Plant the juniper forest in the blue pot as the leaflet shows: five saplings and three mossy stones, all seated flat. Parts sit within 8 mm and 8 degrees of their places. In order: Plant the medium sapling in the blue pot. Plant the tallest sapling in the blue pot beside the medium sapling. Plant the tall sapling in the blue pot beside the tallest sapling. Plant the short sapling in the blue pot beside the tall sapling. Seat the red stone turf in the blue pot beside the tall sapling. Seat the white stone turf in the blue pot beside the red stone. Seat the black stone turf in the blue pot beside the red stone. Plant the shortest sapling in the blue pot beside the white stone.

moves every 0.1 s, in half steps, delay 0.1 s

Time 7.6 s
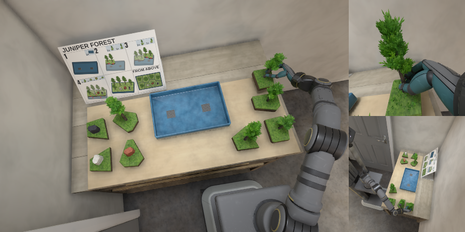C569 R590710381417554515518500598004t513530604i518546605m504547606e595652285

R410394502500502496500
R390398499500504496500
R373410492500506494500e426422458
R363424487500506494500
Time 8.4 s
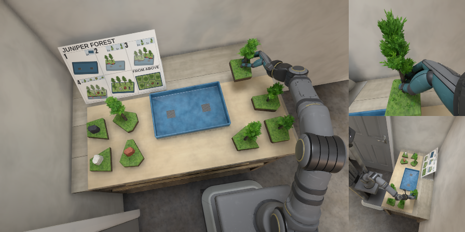C569 R557687379421559519523500597004t513530604i518546605m504547606e578632275

R346476461498508490500
R348480459498508492500
R348486457498506492500
R350490457498506492500
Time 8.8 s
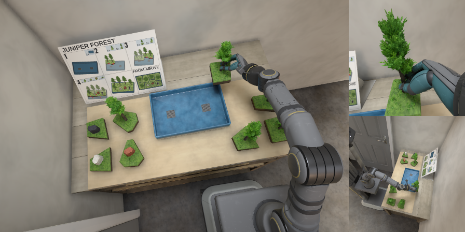C569 R531684373426563521528500596004t513530604i518546605m504547606e568626266

R348496457
R348500455500504496500
R350506455
R354510457502500502500
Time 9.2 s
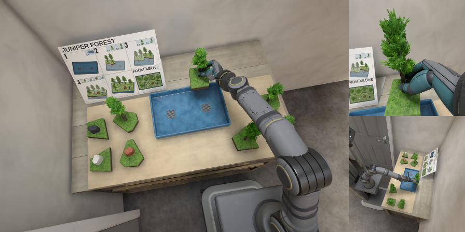C569 R511684368428565522530500596004t513530604i518546605m504547606e562625263

R370518462502498506500t503515494i499493497m500492495
R390522467502494510500
R407524473503494514500
R411532474503492516500
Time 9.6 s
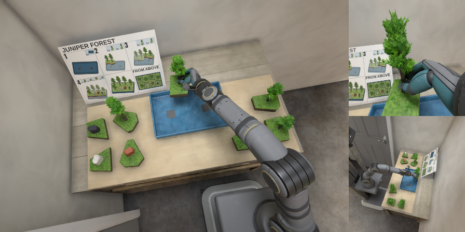C569 R489688362426563522528500596003t515530604i518546605m503546605e556628265

R403544473505490518500t501514495i499492497m501494497
R403558473505490518500
R413572476505492516500
R435572483
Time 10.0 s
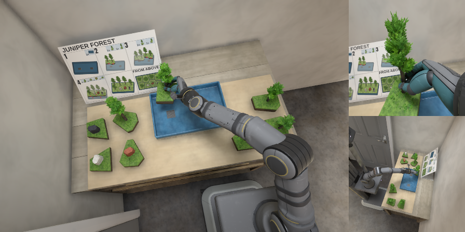C569 R475696358420557520524500597003t515530604i518546605m503546605e559636276

R457566488
R478550493
R490532496
R498516498
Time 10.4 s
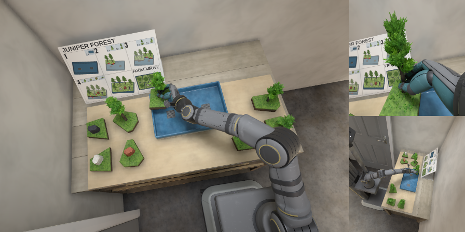C569 R469705357418554519523500597003t515530604i518546605m503546605e558643281

Rt500514495
hold
hold
hold
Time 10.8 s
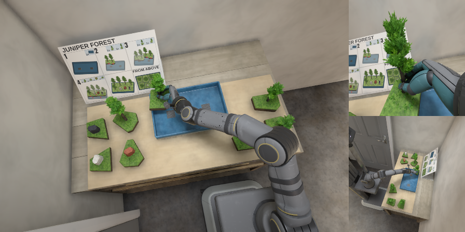C569 R469706356418554519523500597004t514530604i518546605m503546605e558644282

hold
hold
R504496500
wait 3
Rt499514495
R504496500500496500500
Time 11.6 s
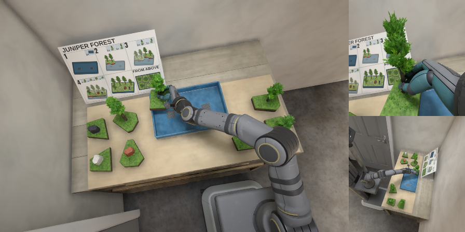C569 R469706356418554519523500597004t514530604i518546605m503546605e558643282

R504496502500490500500
R504496506500482500500
R504496508500476502500
R504496508500476502500
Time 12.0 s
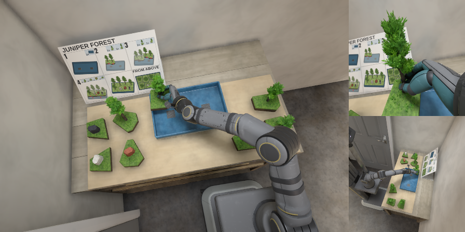C569 R469706357418555515518500598004t513530604i518546605m503546605e560645283

R506498508500478502500
R504506506
R504514502
R504518500500496500500
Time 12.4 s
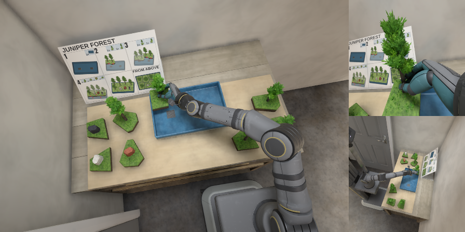C569 R470706357416554506507500600004t513530604i518546605m503546605e564648286

R504522498
R504522500
R504524500
R504524500
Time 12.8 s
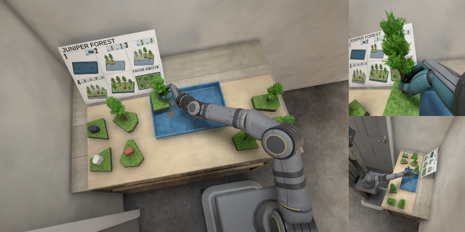C569 R470710357416554505506500600004t513530604i518546605m503546605e565651288

R502524500
R500522500
R498518500
R496514500502500498500
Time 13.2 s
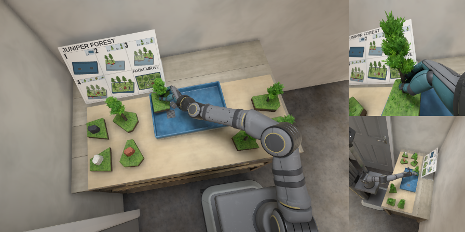C569 R470714357416554505506500600004t513530604i518546605m503546605e566653289

R494512498504500494500
R492512496506500492500
R492510496508500492500
R496506496506500494500
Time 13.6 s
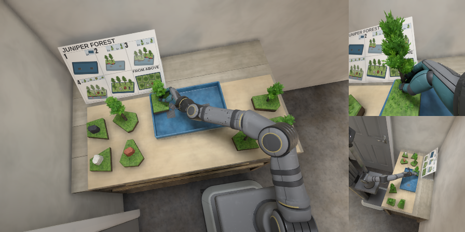C569 R469716357418557506506498600004t513530604i518546605m503546605e563654289

hold
hold
hold
hold
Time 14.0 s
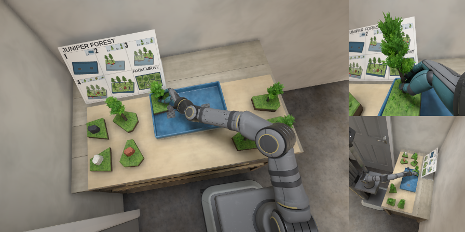C569 R468717357419558507506496600004t513530604i518546605m503546605e562653289

hold
R502500500t500508498i500496499m500497499
R502502500t500499500i500499500m500499500
Ri500501500m500501500
R502500500t500499500i500502500m500502500
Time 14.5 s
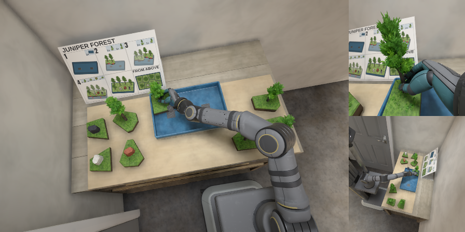C569 R468717357419558507506496600007t513528605i518547605m503547605e562654289

R502498500t500499500i500502500m500503500
R506494500t500501500i500499500m500500499
R522486499t500495500i500505500m500506500
R538482494t500491500i500510500m500511500
R555488481i500511500
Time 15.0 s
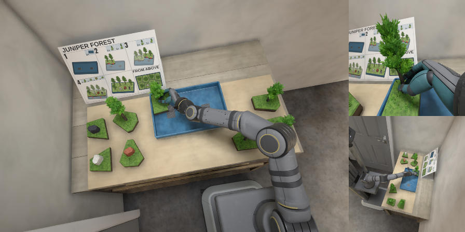C569 R470716357419558507506496600016t513524605i518552605m503553605e564652288

R560498465t500495500
R545504444498502498500
R520504425
R480496409496504498500
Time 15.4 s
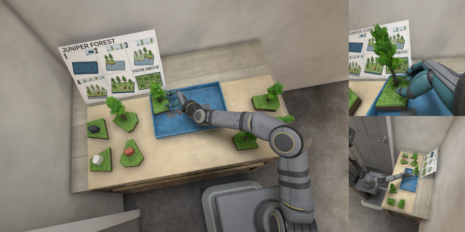C569 R477716350419559508507496600028t513519605i518560605m503560605e571648287

R441486401e457462472
R407474402498504498500e428466467
R386468413498506498500
R371464440498506498500
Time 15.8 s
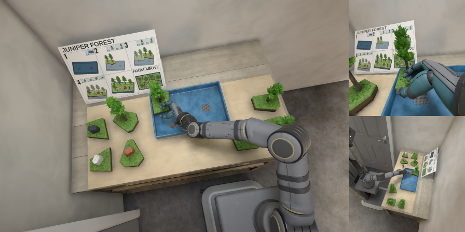C569 R467713336420559508509498600028t513519605i518560605m503560605e563643283

R364466471496506498500
R370478498
R383492518
R405506523
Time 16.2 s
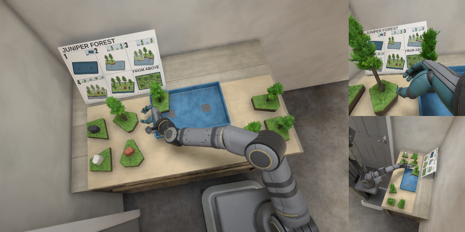C569 R447710333421560509511499599028t513519605i518560605m503560605e547646279

R429514519498500500500
R455514512
R474510507
hold
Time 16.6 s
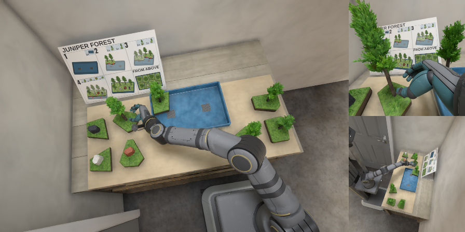C569 R437712335421560509511500599028t513519605i518560605m503560605e539653278

hold
hold
R502498500
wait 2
R494502500
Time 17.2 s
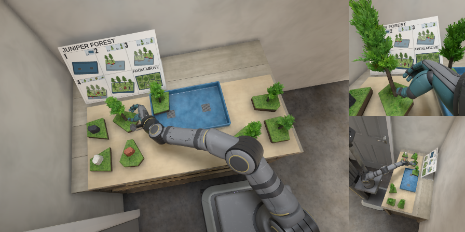C569 R437712336421560509511500599028t513519605i518560605m503560605e539653278

R484508503t500502500i500498500m500498500
R474514503t500506499i499497499m500499500
R466520504t500503500i500498500m500498500
R462520506t500503499i500499500m501500500
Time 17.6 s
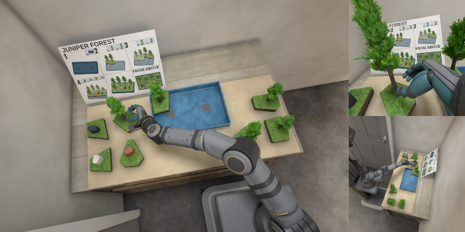C569 R434714336421560509511500599023t513522604i518557605m503558605e536657278

R462522504t500506499i500496500m500498500
R468518506t500504500i500496500m500496500
R478514503i500496500
Rt499502501i500496500m500496500
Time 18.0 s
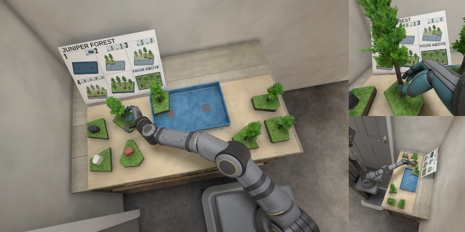C569 R428717337421560509511500599016t513526604i518554605m503555605e532663277

R494502502t499503500i500496500m500496500
Rt500504500i500495500m500496500
Rt500499500i500495500m500495500
Rt500499500i500495500m500495500
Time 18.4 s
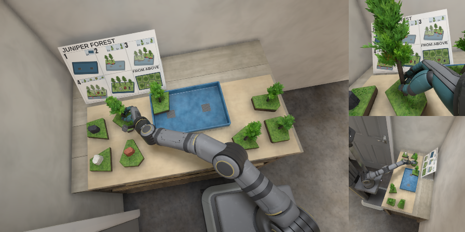C569 R427717337421560509511500599010t513528605i518549606m503550605e531665276

Ri500500499m500495500
Ri500501500m500495500
Rt500501500i500499500m500499500
R502494498t501508498i499494499m500499499
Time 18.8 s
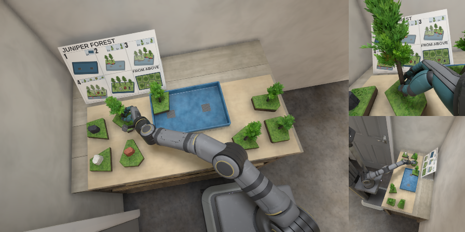C569 R427717337421560509511500599009t513526605i518549606m503547606e531665276

R502488498t501513496i499491497m500498498
R502478500t501511497
R502468500t501511497i500492497m500496498
R502464502t502512496i500492497
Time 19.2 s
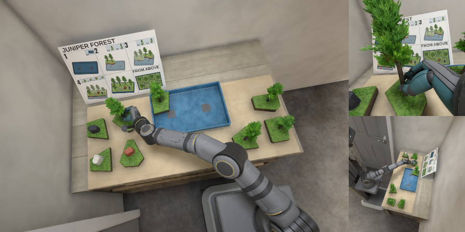C569 R427716337421560509511500599007t512528604i518547605m503547605e531663276

R502466500t503514496i499491497m501495498
Rt503515495i499490496
hold
R504490500
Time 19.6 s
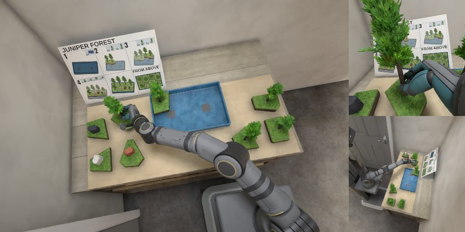C569 R427712337421560509511500599006t512528604i518547605m504547605e532662276

hold
hold
hold
R510476498500502500500
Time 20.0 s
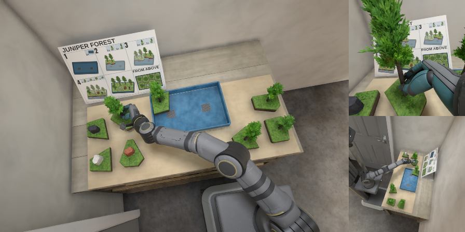C569 R427711337421560509511500599006t512528604i518547605m504547605e532661276

R524456493500504500500
R551440483500514500500
R579440474500524500500e554408491
R603450469500534500500
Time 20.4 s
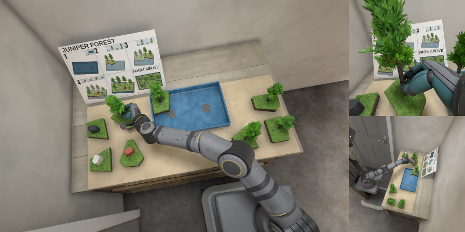C569 R433705335421560513516500599006t512528604i518547605m504547605e536653276

R614462466500540500500
R623472470500544500500
R625478472500546500500
R627484480500546500500t504515495m500495497
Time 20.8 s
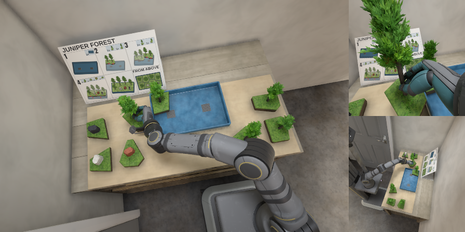C569 R450700331426560529536500593006t512528604i518547605m504547605e544640272

R627486484500548500500
R628488494500548500500
R626488500500548498500
R625490510500548498500
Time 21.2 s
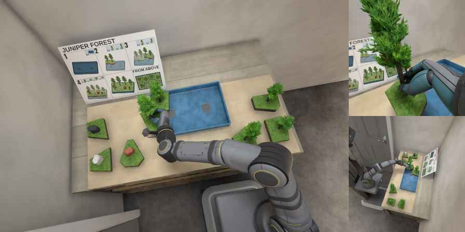C569 R468698330434560546557500582006t512528604i518547605m504546604e550632267

R623490520500548498500
R614492536500548500500
R601492555500548500500
R572496577500546500500
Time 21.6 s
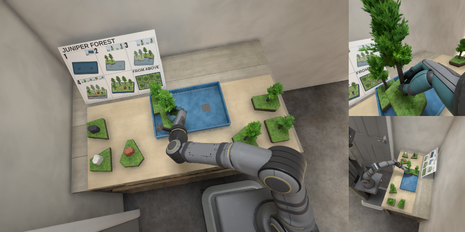C569 R486697334447560560575500566006t512528604i518547605m504546604e553629265

R543500596500544500500
R515506601500538500500
R495514596500530500500
R490522575
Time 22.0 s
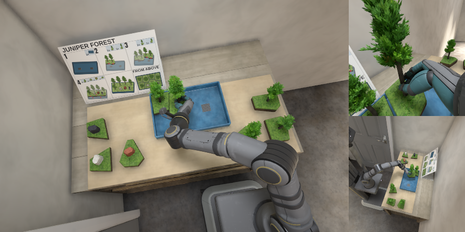C569 R491698349461560570587500549006t512528604i518547605m504546604e549636271

R488530551500510500500
R493526528
hold
hold
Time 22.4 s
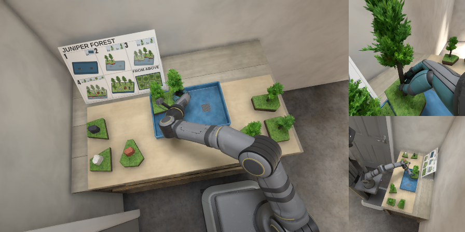C569 R489702355464561571589500545006t513528604i518547605m504546604e545642275

R502500502
hold
hold
hold
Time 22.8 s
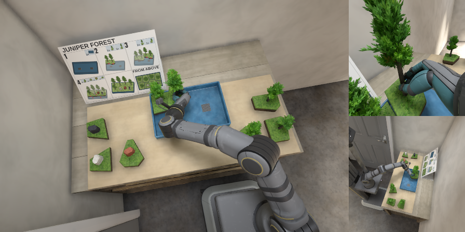C569 R489703355464560571589500545006t513528604i518547605m504546604e545643275

R504500500m500497499
R506502498500496500500
R508504498500494500500
R508504498
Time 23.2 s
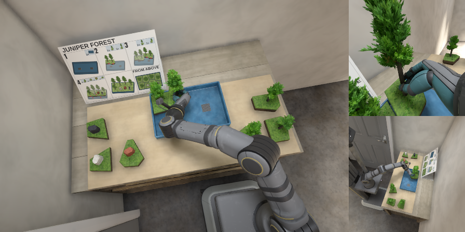C569 R489703355464561571589500546006t512528604i518547605m503547605e546642275

R506510500500494500500
R506516500
R504522500
R504522498
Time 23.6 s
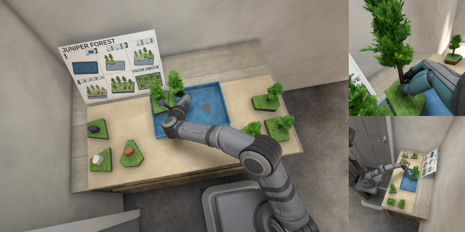C569 R490706355462561570588500548006t512528604i518547605m503547605e546642276

R502522498
R502522498
R502524500
R502524502
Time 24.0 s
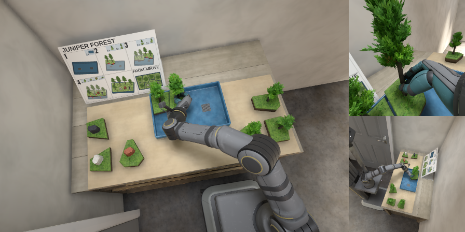C569 R490709355462561570588500548006t512528604i518547605m503547605e546644277

R500520502
R500518502
R502516504
R504514506
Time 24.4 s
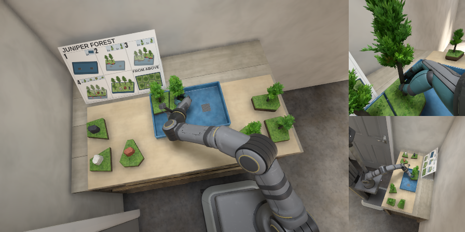C569 R490713355462561570588500548006t512528604i518547605m503547605e545646277

R504508506
hold
R502500502
hold
hold
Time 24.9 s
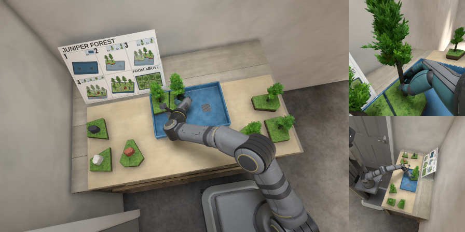C569 R490714356462561570588500548006t513528604i518547605m503546605e544647278

R502502502t502512496i499492497m500498499
Rt501504499i500497499m500499500
Rt500499500i500501500m500501500
Rt500499500i500501500m500502500
R502500500t500498500i500502500m500502500
R504496496t500501500i500499500m500501500
R513486481t500498500i500503500m500503500
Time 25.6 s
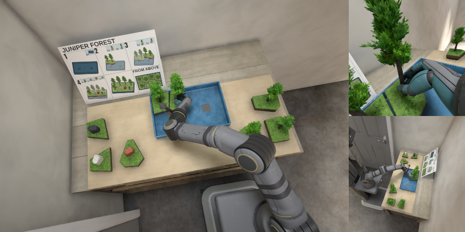C569 R490714356462561570588500548010t513526605i518549606m503548605e544647278

R524476463500502500500t500492500i500510500m500510501
R545470438500506500500i500511499m500511500e533446476
R564470419500512500500t500495500
R578474406500520500500i500503500m500504500
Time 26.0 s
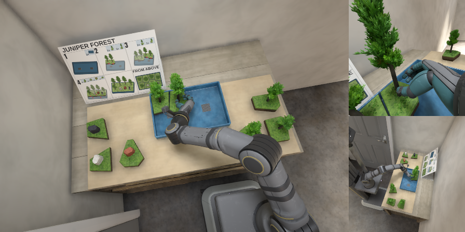C569 R495711349463560571589500546027t513519605i518559605m503558605e548640275

R585476400502530500500
R585482396500536500500
R587484396500540500500
R587488396500540500500
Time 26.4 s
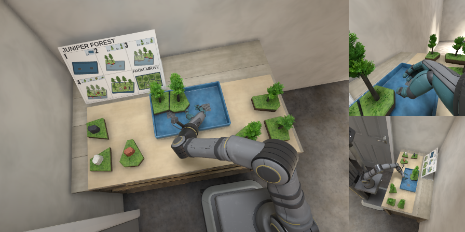C569 R507708334474560576595500532028t513519605i518560606m503560605e552632269

R589490398500540500500
R593494401500542500500
R595498405500542500500
R600502409500542500500
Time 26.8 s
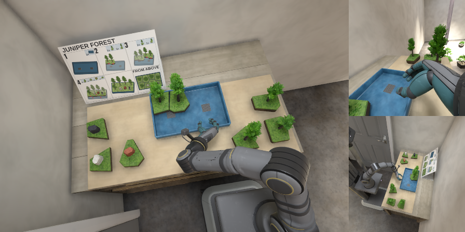C569 R521707319490560580599501512028t513519605i518560606m503560605e554627262

R602504411500542498500
R604506415500542498500
R606510419498542500500
R607512427498540500500
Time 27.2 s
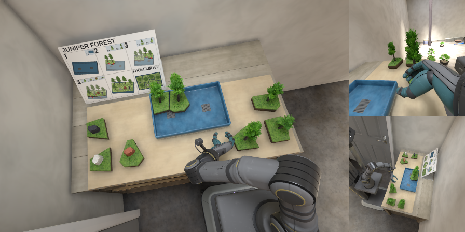C569 R536707306507559580600500492028t513519605i518560606m503560605e557623257

R605516435498538500500
R598520453500530500500
R587524472500522500500
R566526497500514500500
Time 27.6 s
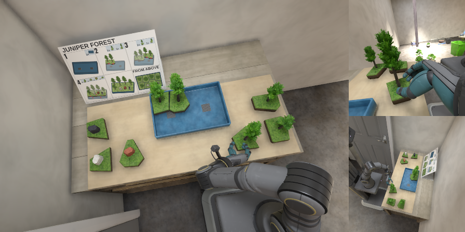C569 R552710297519560578597501475028t513519605i518560606m503560605e560621254

R547526514
R527520519
R515514515
hold
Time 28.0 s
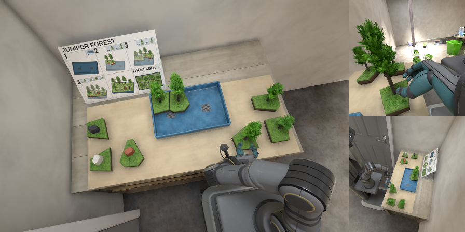C569 R557713299522560577596500472028t513519605i518560606m503560605e560621256

hold
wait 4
R500500504
hold
hold
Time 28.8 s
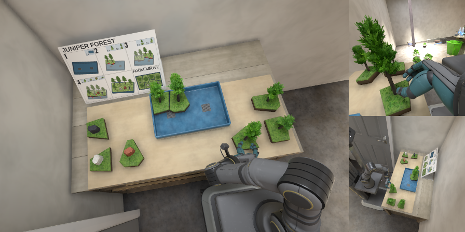C569 R558714299522560577596500472028t513519605i518560606m503560605e560622257

hold
hold
R504504508
R507508516t500502500i500499500
R511514527498500500500m500498500
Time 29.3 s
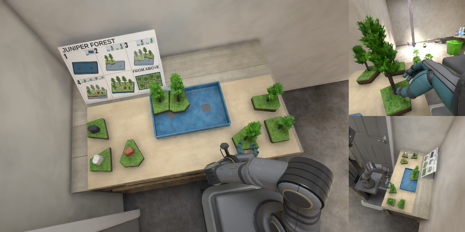C569 R558714300522560577596500472028t513519605i518559606m503560605e560622258

R514518535t499503500i500497500m500497500
R514520539t500504499m500499499
R514522539t500508498i499495499m500498499
R512518533t500505500i500495500m500496500
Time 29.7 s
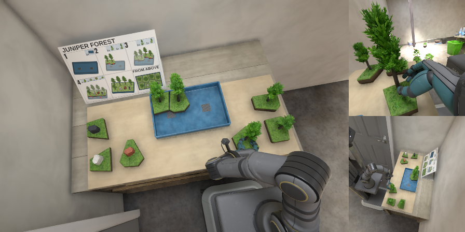C569 R560717306522560577596500472020t513524604i518556605m503558604e560624261

R509514526i500495500
Ri500496500m500496501
R502504508t500503500i500495500m500496500
Rt500504500i500495500m500495500
